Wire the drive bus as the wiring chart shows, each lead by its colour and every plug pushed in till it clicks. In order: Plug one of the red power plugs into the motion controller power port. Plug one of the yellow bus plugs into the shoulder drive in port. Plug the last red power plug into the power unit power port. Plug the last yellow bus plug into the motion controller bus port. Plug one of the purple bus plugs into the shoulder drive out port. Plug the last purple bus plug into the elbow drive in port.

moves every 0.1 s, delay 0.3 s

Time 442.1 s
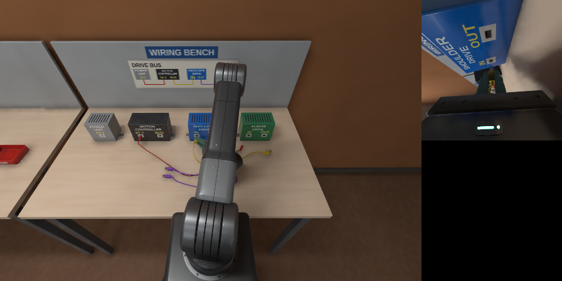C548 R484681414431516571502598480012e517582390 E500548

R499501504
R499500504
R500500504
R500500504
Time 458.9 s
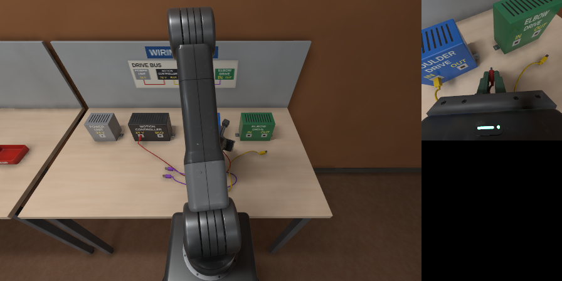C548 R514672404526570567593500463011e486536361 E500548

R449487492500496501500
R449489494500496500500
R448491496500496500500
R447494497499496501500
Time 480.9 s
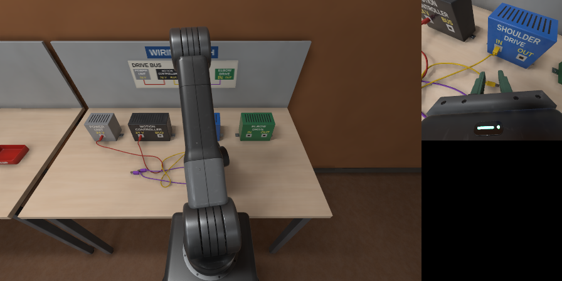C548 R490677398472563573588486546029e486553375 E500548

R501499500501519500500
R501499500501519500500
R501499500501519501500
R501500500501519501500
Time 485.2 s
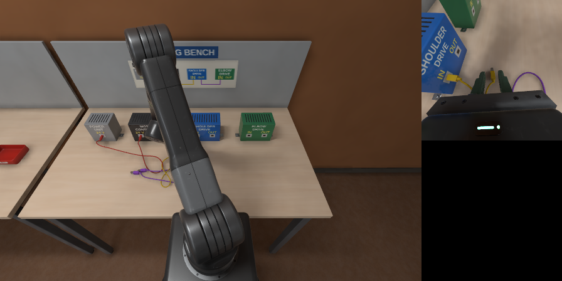C548 R488680396570569515521500402029e467549366 E500548

R503497500500492491500
R505496501499491491500
R507495501499491493500
R508496501499492496500
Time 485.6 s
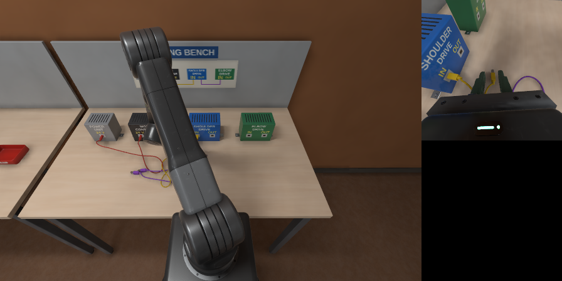C548 R489679396575563520528498404029e464551366 E500548

R507497501499491499500
R505498501500488501500
R503499500500486501500
R501499499499484500500
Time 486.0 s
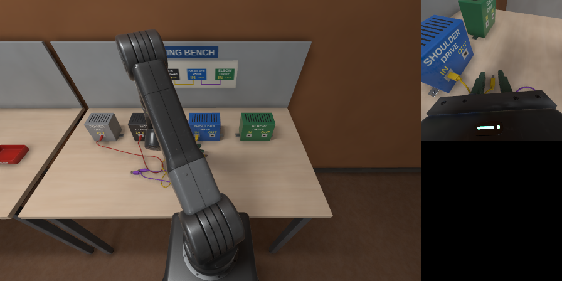C548 R492678397576557531542493410029e461551365 E500548

R500499500499482500500
R500499500499481500500
R500499499499481499500
R500499499499482499500
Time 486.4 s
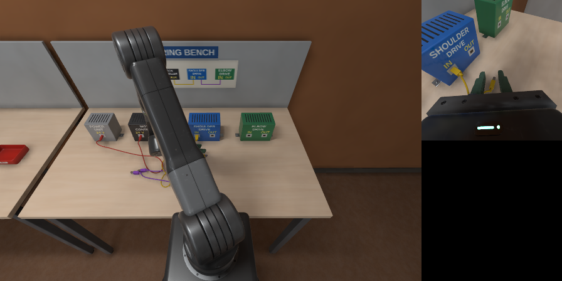C548 R492678397566558547562492422029e460549363 E500548

R500500500499482499500
R500499500499481499500
R500499499499481499500
R500499499500482500500
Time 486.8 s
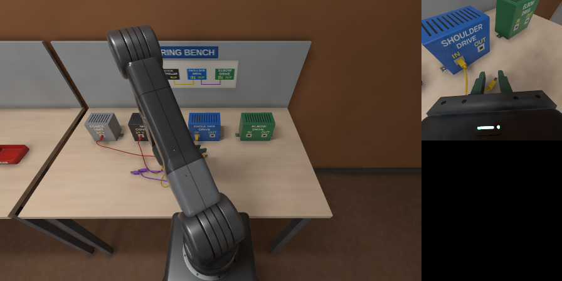C548 R492678398551559563581490443029e459549362 E500548

R500499499500482500500
R500499499499481499500
R500499499499481499500
R500500500500482499500
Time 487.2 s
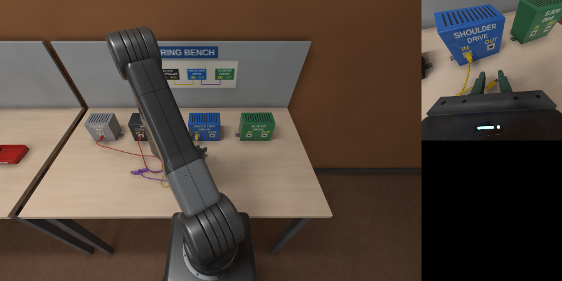C548 R492677398532559574594489468029e458550363 E500548

R500500500500482499500
R500499499499481499500
R500499498499481499500
R499500498499482500500
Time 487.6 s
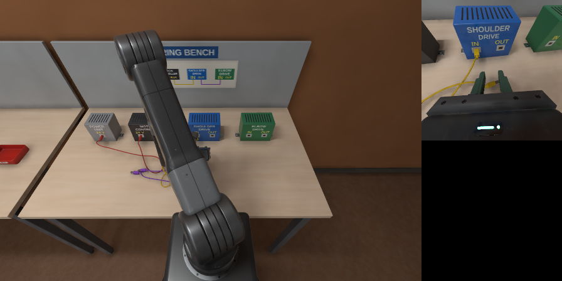C548 R491678398512560579599487495029e462553367 E500548

R499500499499482500500
R500499499500481500500
R500499499500481500500
R500499499499481499500
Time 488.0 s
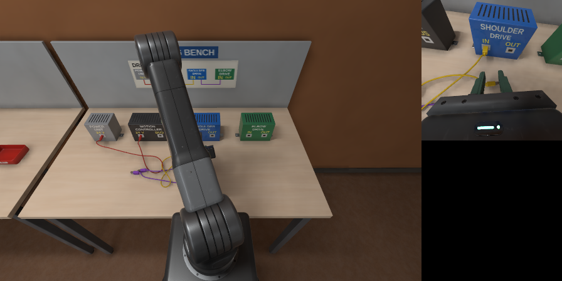C548 R491678398490562578596486523029e472554373 E500548

R500499498499481499500
R500499498499481500500
R500499499499481500500
R500499499500481499500
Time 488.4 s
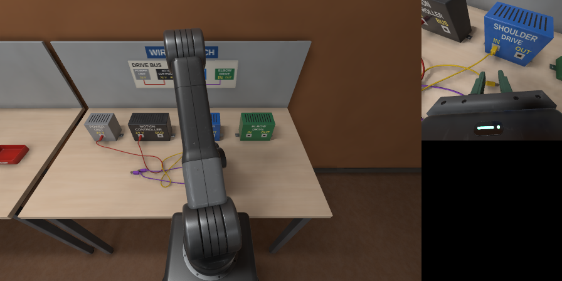C548 R490678398469563571586486549029e489553376 E500548

R500499499499481499500
R500499498499481499500
R500499498499481499500
R500499499499481500500
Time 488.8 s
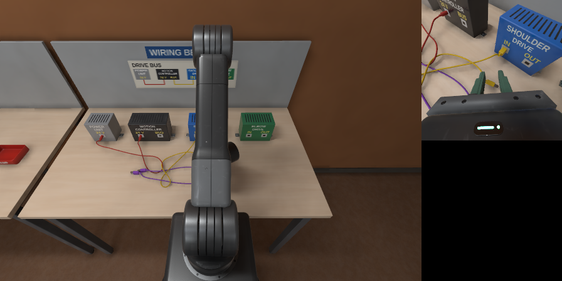C548 R490678397451564559568486572029e506551375 E500548

R500499499499481500500
R500499499499482499500
R500499499499482499500
R500499498499481500500
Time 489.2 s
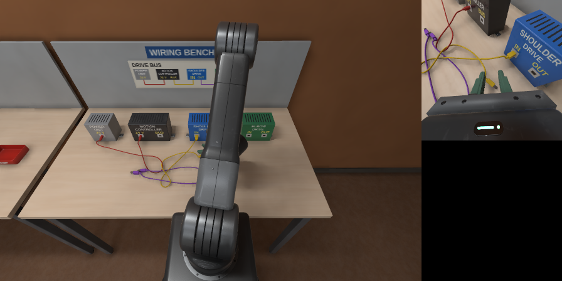C548 R490678397437566542545487588029e520549372 E500548

R500499498499481500500
R500499498499481499500
R500499498499481499500
R500499498499481500500
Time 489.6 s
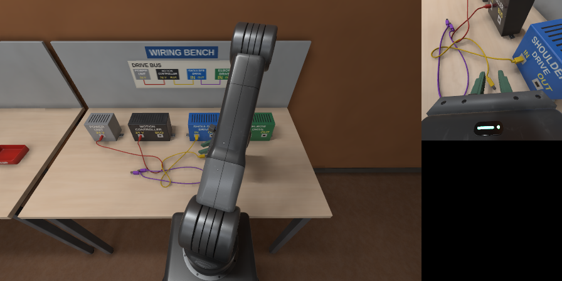C548 R490678397429567523519488597029e528549370 E500548

R499500498499481500500
R500500498499482500500
R501499498498485500500
R502499499496489502500
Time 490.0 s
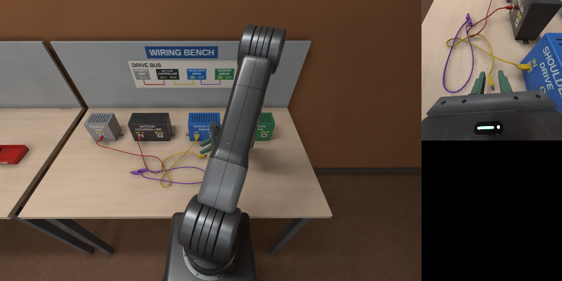C548 R490678396427568501491489599029e532551370 E500548

R503499500494494504500
R506500501493500505500
R507501501494503504500
R507502501496502502500
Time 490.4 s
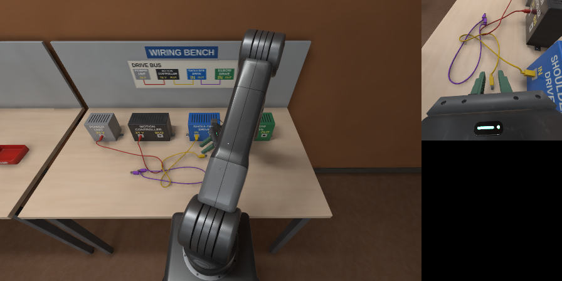C548 R491678396426565484475494597029e534554372 E500548

R507502501498500498500
R505502500501497494500
R503502500502496493500
R501501500502496494500
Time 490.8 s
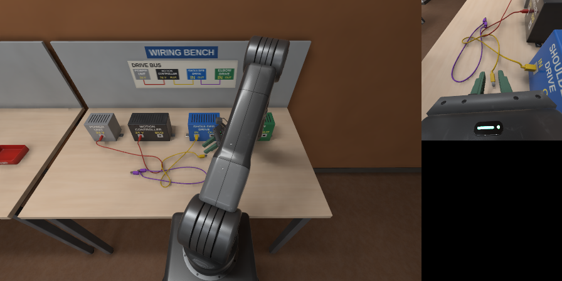C548 R494679397424563482477500597029e537558372 E500548

hold
R500500499501499498500
hold
R499499499500500500500
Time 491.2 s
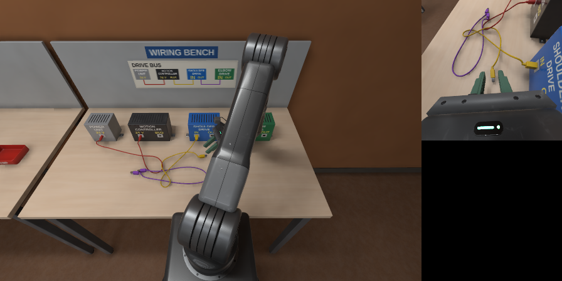C548 R495679397430569480472500596029e535555372 E500548

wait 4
R498500499
hold
hold
hold
